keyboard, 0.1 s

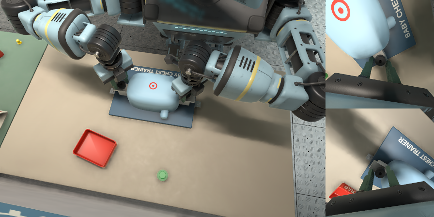R -162 665 375, 0 100 -1, 81 1 59, 34. L 74 666 323, 0 100 0, 81 0 59, 35. Base. Camera 741, -2 92 38, 100 2 0

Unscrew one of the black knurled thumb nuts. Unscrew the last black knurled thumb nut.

R> s1 q5 x13 L> q5 x13
